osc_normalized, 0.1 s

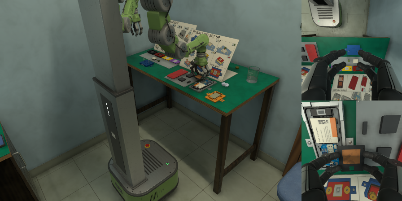R 516 -83 842, 0 0 -100, -1 100 0, 52, tips 18 -34 137, 18 34 137, -18 34 137, -18 -35 137. L 352 429 1086, 0 -1 -100, 1 100 -1, 29, tips 18 23 146, 18 -23 146, -18 -22 146, -18 23 146. Base. Camera -580 -1045 1585, 47 69 -54, 79 -60 -8

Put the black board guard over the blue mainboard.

[0.000, -0.091, -0.007, 0.000, 0.000, 0.000, 0.41, 0.000, 0.000, 0.000, 0.000, 0.000, 0.000, 0.000, 0.000, 0.000, 0.000, 0.000, 0.000, 0.000, 0.000, 0.000, 0.000, 0.000, 0.000, 0.53, 0.000, 0.000, 0.000, 0.000, 0.000, 0.000, 0.000, 0.000, 0.000, 0.000, 0.000, 0.000, 0.000, 0.000, 0.000]
